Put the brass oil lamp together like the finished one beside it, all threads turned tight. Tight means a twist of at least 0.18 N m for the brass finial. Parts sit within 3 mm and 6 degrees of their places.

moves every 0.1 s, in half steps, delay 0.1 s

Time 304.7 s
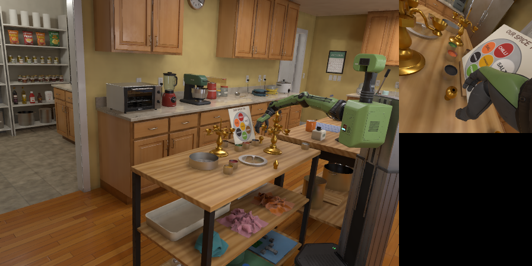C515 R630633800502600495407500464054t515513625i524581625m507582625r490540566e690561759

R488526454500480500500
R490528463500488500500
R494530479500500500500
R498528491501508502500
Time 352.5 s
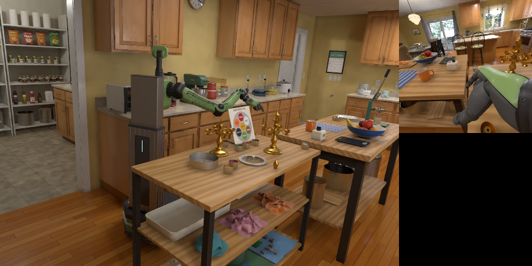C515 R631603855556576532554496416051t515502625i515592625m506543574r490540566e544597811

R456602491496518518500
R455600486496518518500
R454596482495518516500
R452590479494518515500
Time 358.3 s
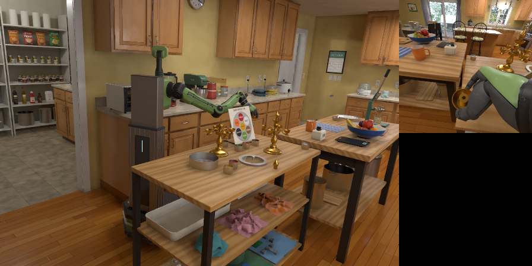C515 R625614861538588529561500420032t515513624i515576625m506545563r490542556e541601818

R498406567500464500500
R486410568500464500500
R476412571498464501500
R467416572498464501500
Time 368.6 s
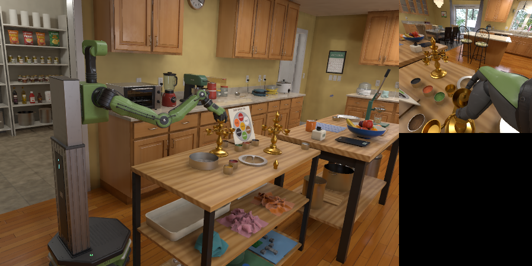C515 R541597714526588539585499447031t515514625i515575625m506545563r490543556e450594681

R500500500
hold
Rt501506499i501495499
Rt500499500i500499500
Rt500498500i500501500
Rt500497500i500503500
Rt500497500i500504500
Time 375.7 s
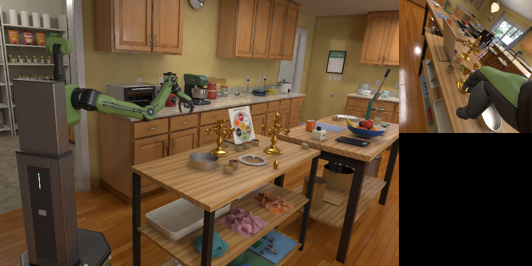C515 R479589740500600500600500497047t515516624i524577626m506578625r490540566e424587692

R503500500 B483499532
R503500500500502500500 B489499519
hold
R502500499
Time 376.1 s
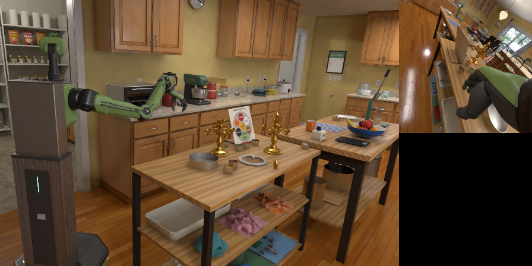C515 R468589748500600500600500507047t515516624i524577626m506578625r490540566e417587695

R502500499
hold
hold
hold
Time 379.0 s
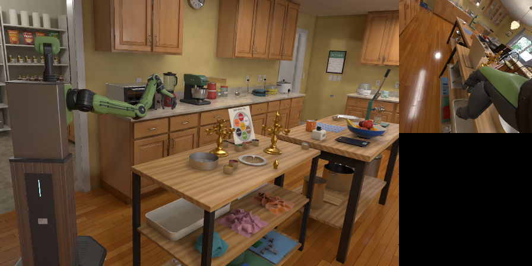C515 R448589763500600500597500523047t515516624i524577626m506578625r490540566e407587702

R499498498 B465499525
B462499528
B459499529
B456499530
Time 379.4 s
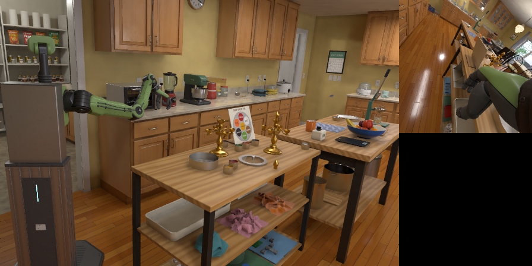C515 R439589758500600500596500529047t515516624i524577626m506578625r490540566e403587695

B453499534
R500500500 B450498537
B448498539
B445498540
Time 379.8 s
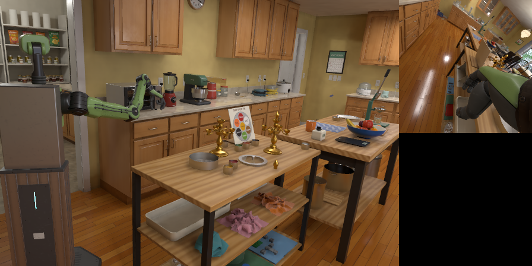C515 R429589752500600500592500538047t515516624i524577626m506578625r490540566e398587685

B442498540
B439498543
B437497545
B435497548
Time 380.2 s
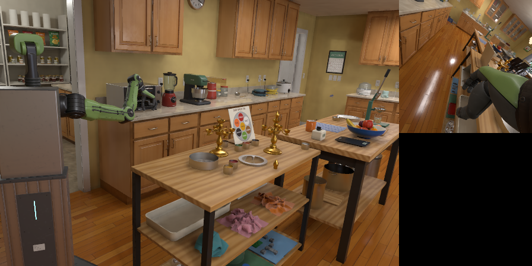C515 R416589742500600500587500549047t515516624i524577626m506578625r490540566e394587672

R497500500 B433497548
B431497548
B430496551
B428496553
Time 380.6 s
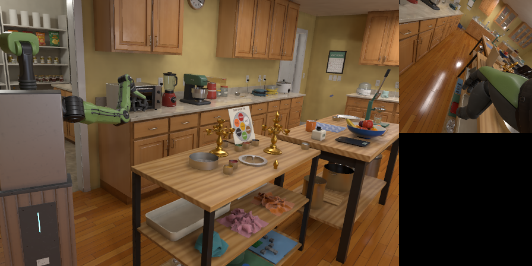C515 R402589729500600500580500561047t515516624i524577626m506578625r490540566e390587657

B426496552
B424496552
B424496554
B422496556
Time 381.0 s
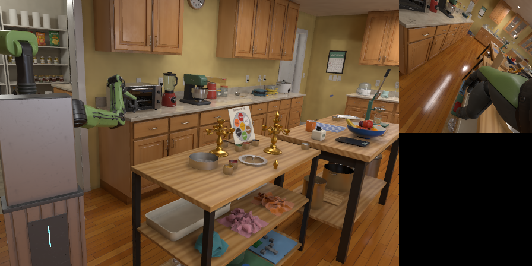C515 R390589713500600500569500572047t515516624i524577626m506578625r490540566e389587639

B422495556
R498500501 B421495557
B420495556
B419496555
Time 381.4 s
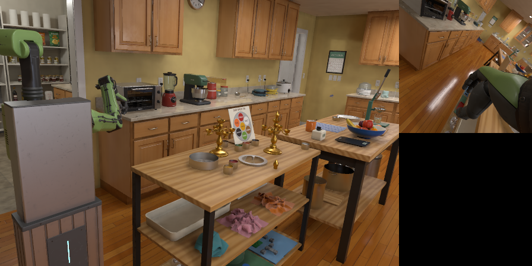C515 R378589693500600500556500583047t515516624i524577626m506578625r490540566e390587621

B420495556
B420495557
B419495557
B419495555
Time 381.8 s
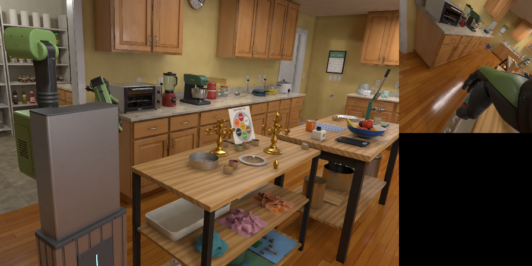C515 R371589672500600500542500591047t515516624i524577626m506578625r490540566e394587602

B419495556
B420496555
B421496554
B422496554
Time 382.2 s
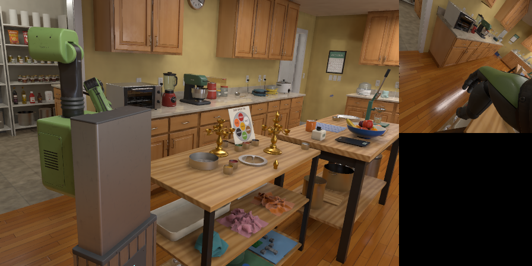C515 R368589649500600500526500597047t515516624i524577626m506578625r490540566e402587585

B422496554
B423496552
B424496552
B426496551
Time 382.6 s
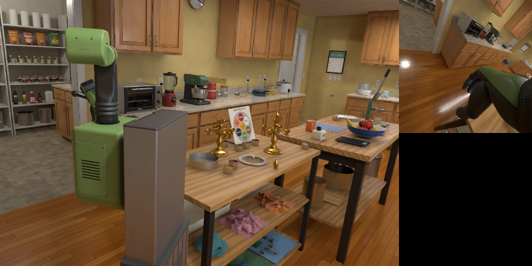C515 R369589627500600500510500600047t515516624i524577626m506578625r490540566e413587569

B428497549
B430497548
B431497547
B433497547
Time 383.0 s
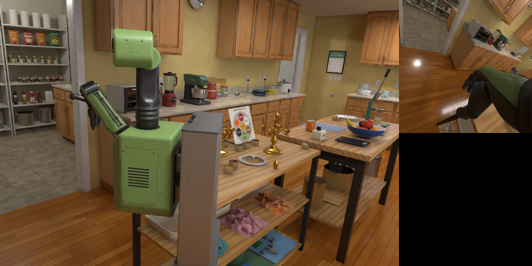C515 R372589607500600500495500600047t515516624i524577626m506578625r490540566e425587557

B435497545
B437497543
R498500501 B439498541
B442498539
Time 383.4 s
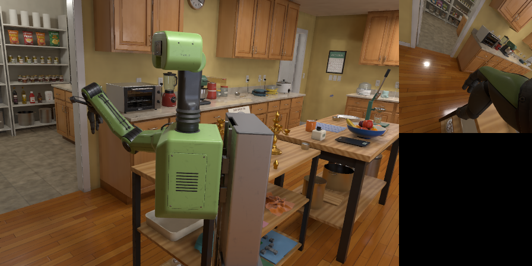C515 R378589589500600500481500598047t515516624i524577626m506578625r490540566e437587547

B445498538
B447498537
B450498534
B453499532
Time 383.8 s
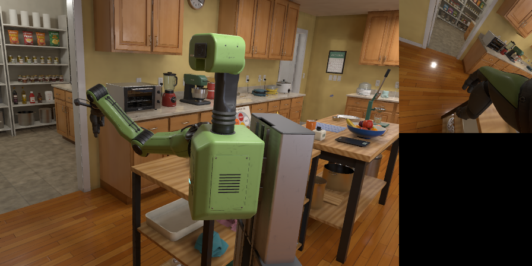C515 R385589576500600500470500595047t515516624i524577626m506578625r490540566e448587540

B456499530
B458499528
R498500501 B461499527
B465499524
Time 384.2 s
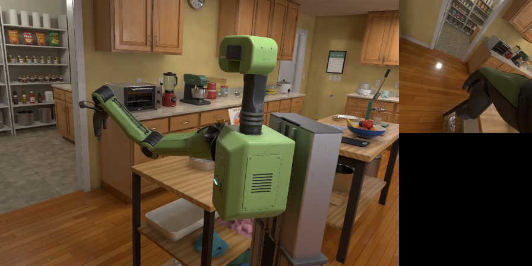C515 R391589565500600500461500592047t515516624i524577626m506578625r490540566e458587535

B468499522
B471500519
B474500516
R501500502 B478500515
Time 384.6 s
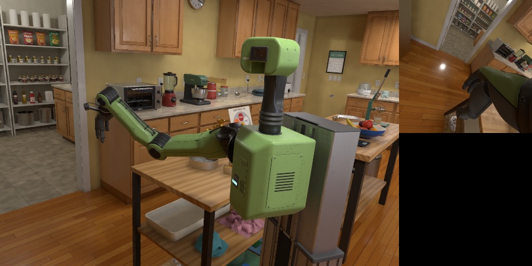C515 R397589558500600500454500589047t515516624i524577626m506578625r490540566e466587532

B482500514
B485500511
B489500509
B492500508
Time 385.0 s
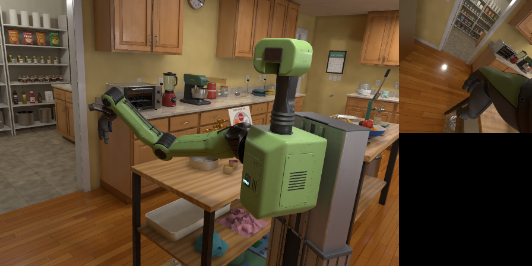C515 R401589555500600500451500587047t515516624i524577626m506578625r490540566e471587532

R500500500 B496500505
hold
hold
B500500500
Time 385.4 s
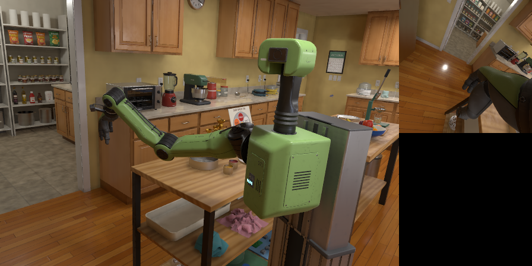C515 R402589553500600500450500587047t515516624i524577626m506578625r490540566e472587531

B500500496
B500500490
B500500481
B500500472
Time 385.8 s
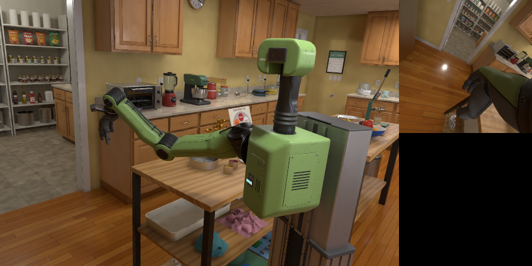C515 R403589555500600500451500587047t515516624i524577626m506578625r490540566e472587532

R501500502 B500500464
R502498503 B500500457
B500500450
B500500443
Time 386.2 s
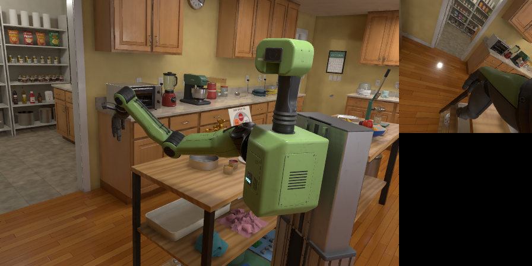C515 R413589571500600500460500592047t515516624i524577626m506578625r490540566e480587542

B500500436
R501500502 B500500431
B500500426
B499500422
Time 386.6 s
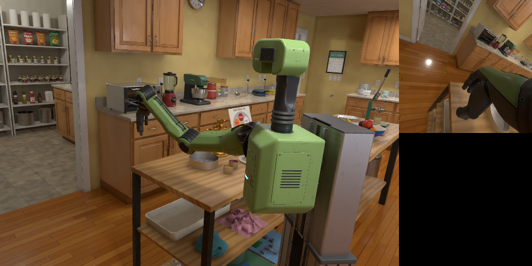C515 R436589598500600500477500597047t515516624i524577626m506578625r490540566e497587557

R502500499500500500500 B499500418
B500500416
B500500413
B500500412
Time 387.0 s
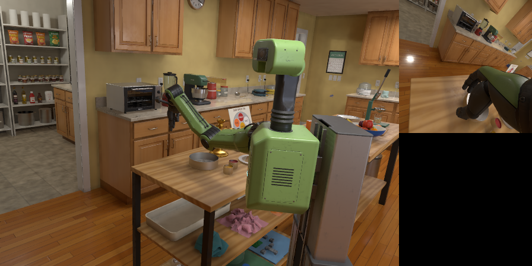C515 R473589625500600500500500600047t515516624i524577626m506578625r490540566e522587572

B500500411
R502498499 B500500412
R502498499 B499500413
B499500416
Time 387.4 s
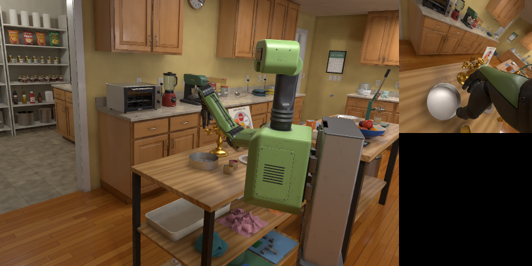C515 R519589645500600500525500597047t515516624i524577626m506578625r490540566e553587581

B500500418
B500500422
B500500426
B500500431
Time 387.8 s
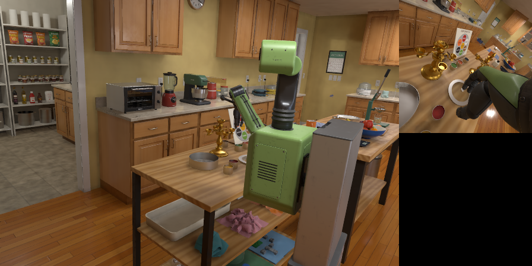C515 R565589653500600500547500588047t515516624i524577626m506578625r490540566e583587582

R499500498 B500500437
B500500444
B500500451
R497500500 B500500458
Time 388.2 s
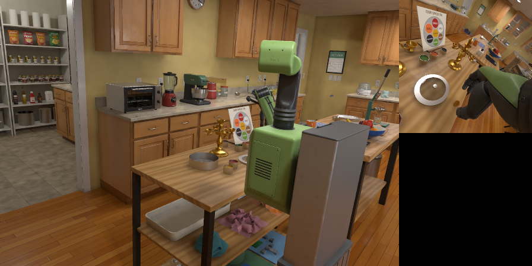C515 R601589651500600500562500578047t515516624i524577626m506578625r490540566e606587578

B500500465
B500500473
B500500482
R497500500 B499500490
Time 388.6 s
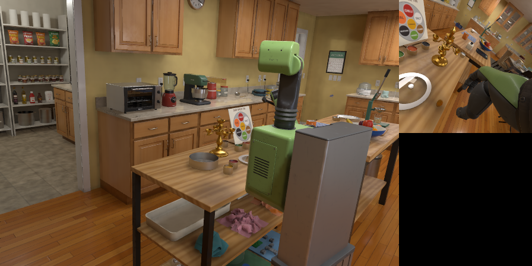C515 R621589647500600500570500571047t515516624i524577626m506578625r490540566e619587574

R494500499
hold
hold
hold
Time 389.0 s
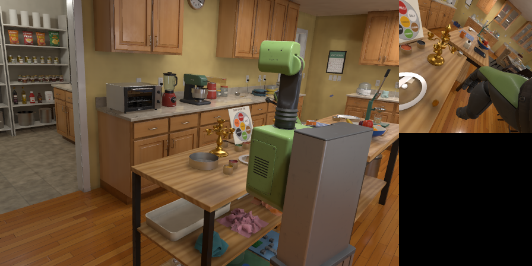C515 R624589646500600500571500570047t515516624i524577626m506578625r490540566e621587573

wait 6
R500498500
hold
hold
hold
R497532510500502500500
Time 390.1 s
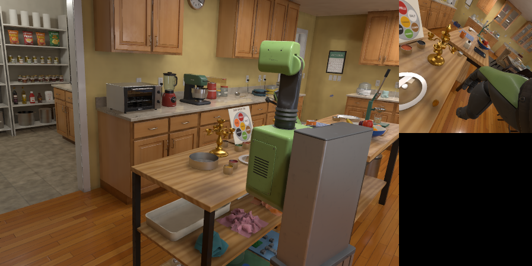C515 R624589646500600500571500570047t515516624i524577626m506578625r490540566e621587573

R494564519500506500500
R494588525500506500500
R495590524502506499500
R494594519502506499500
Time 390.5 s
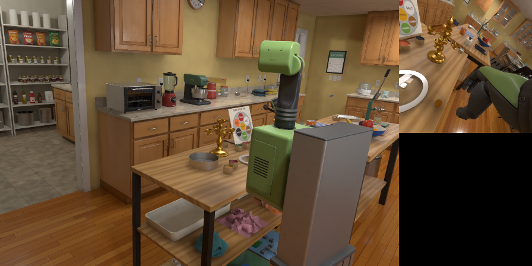C515 R623602650500600500574500568047t515516624i524577626m506578625r490540566e620591572

R495592514500506500500
R497594510500506500500
R500592507500506500500
R502582503500506500500
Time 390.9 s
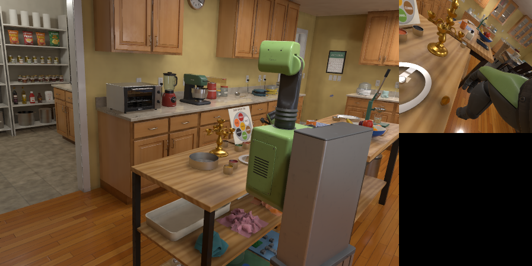C515 R623621652500600500576500564047t515516624i524577626m506578625r490540566e619598569

R503566500501506502500
R499538498
R499514498
hold
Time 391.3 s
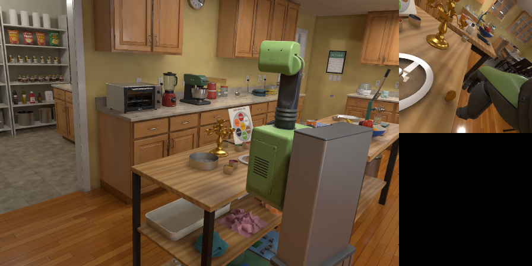C515 R623633653500600500579500562047t515516624i524577626m506578625r490540566e619603566

hold
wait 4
R498512521500488500500
R498526541500476500500
R498538541500476500500
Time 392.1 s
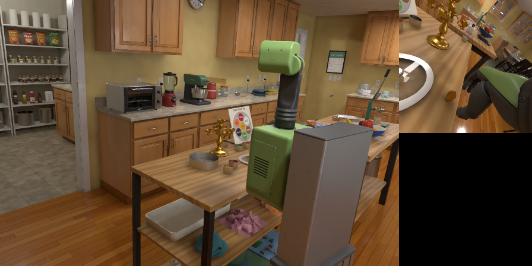C515 R623633654500600500577500564047t515516624i524577626m506578625r490540566e618603567

R499542528502484499500
R500538513502492499500
R500532503
R500526500500498500500
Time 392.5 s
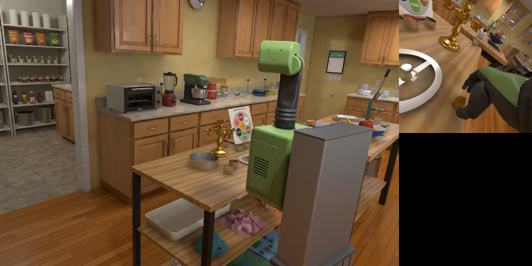C515 R623641660500600500568500573047t515516624i524577626m506578625r490540566e615602568

R498522501
R498512501
hold
hold
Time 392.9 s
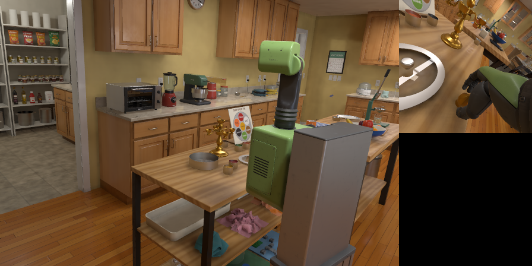C515 R623646660500600500567500574047t515516624i524577626m506578625r490540566e615603568

Rt500504500i500495500m500496500
Rt500505500m500495500
Rt500505500i500494500m500495500
Rt500504500i500494500m500495500
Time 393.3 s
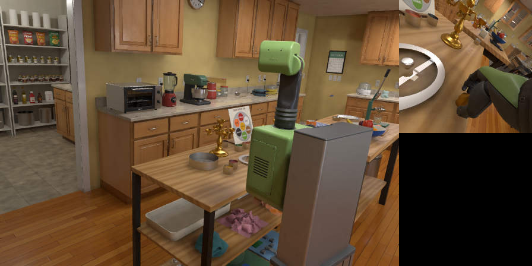C515 R623646660500600500567500574039t515520624i524573626m506574625r490540566e615603568

Rt500504500i500494500m500495500
Rt500504500i500494500m500495500
Rt500505500i500494500m500495500
Rt500505500i500494500m500495500
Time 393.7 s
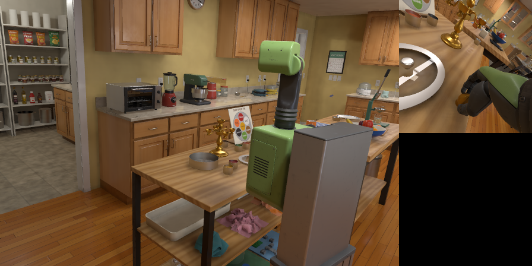C515 R623646660500600500567500574028t515524625i524566626m506567625r490540566e615603568

Rt500500499i500494500m500495500
Rt500504499i500497499m500499499
Rt501511498i499496498m500497498r500501498
Rt502517496i499495498m500496498r500500497
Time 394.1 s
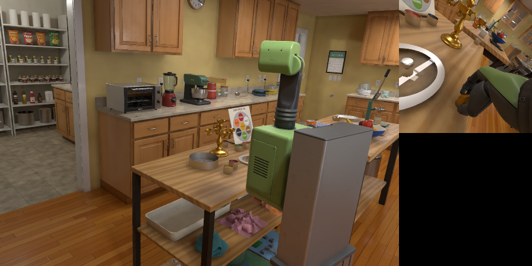C515 R623646660500600500567500574025t515524624i524562626m506564625r490540566e615603568

Rt502517496i499493498m500494498r500500497
Ri499492498r500500497
Ri498491497m500493497r500500497
Rr500500497
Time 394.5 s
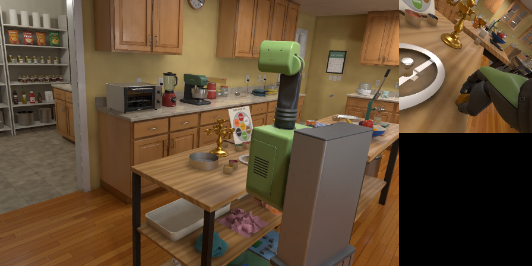C515 R623646660500600500567500574023t515526624i524563626m506565625r490540562e615603568

Rr500500497
R500498500
R500488500m500494498r500501497
R500476500
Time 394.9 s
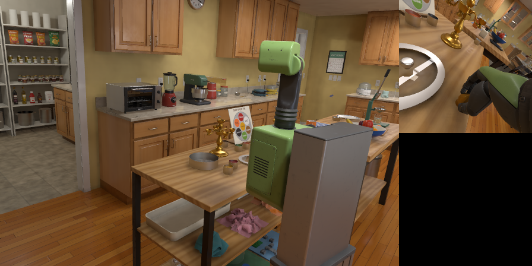C515 R623646660500600500567500574023t515526624i524563626m506565625r490540559e615603568

R500464500500502500500
R499456498r500501499
R499450498
R499452498
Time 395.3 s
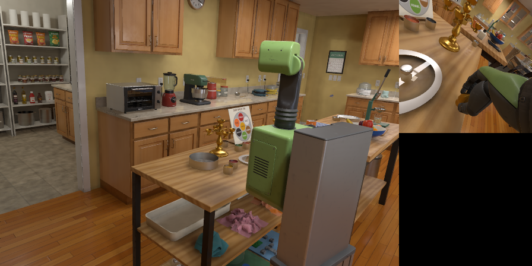C515 R623639660500600500568500573023t515526624i524563626m506565625r490542556e615601569

R500468500r500501499
hold
hold
hold
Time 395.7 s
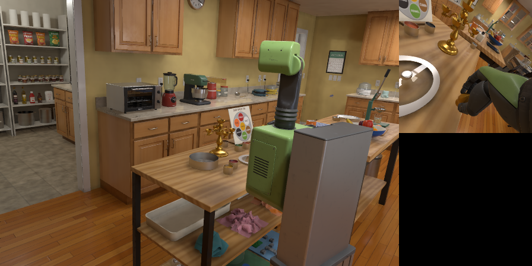C515 R623633660500600500568500573023t515526624i524563626m506565625r490543555e616599569

R499496498
R499490498e502494499
R499480498e502482499
R502470499e502470499
R500460497e502462499
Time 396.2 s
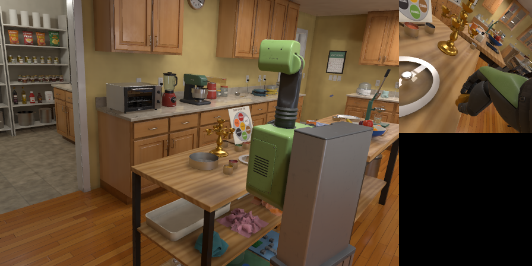C515 R623632660500600500568500573023t515526624i524563626m506565625r490543555e616598569

R499452498e502458499
R499444498e501454502
R500448500e501456502
R500458500e500460500
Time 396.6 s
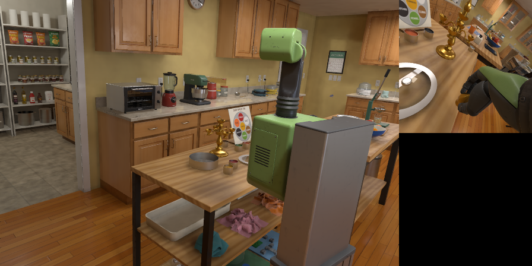C515 R623622660500600500568500573023t515526624i524563626m506565625r490543555e616589570

R500462500e502462499
R499462498e502462499
R499460498e502462499
R499462498e502462499
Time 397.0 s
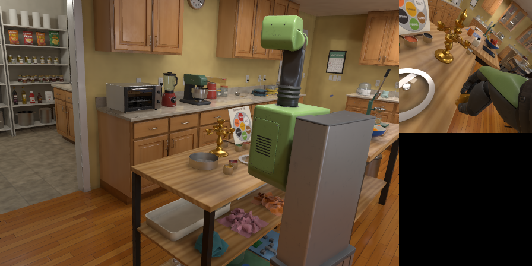C515 R623614660500600500568500573023t515526624i524563626m506565625r490543555e616581570

R500460500e500460500
R500460500e502460499
R500460500e502460499
R499460498e502460499
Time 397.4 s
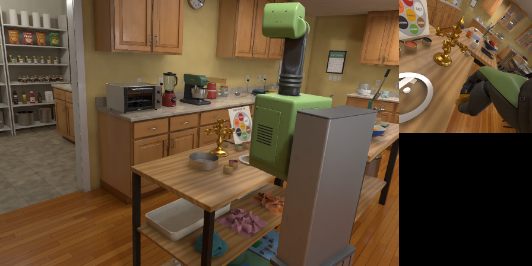C515 R623606660500600500568500573023t515526624i524563626m506565625r490543555e616573570

R500456497e502458499
R499454498e502458499
R500456500e502460499
R500460500e500462500
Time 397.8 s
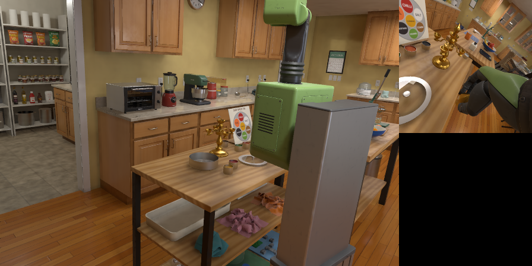C515 R623597660500600500568500573023t515526624i524563626m506565625r490543555e616565570

R499462498e502464499
R499462498e502462499
R499460498e502460499
R500458500e502458499
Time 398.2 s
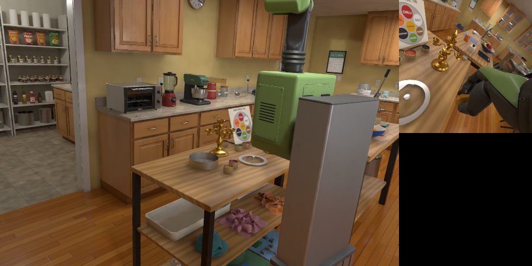C515 R623590660500600500568500573023t515526624i524563626m506565625r490543555e616557570

R500458500e502460499
R500460500e502462499
R500462497e502462499
R500458497e502460499
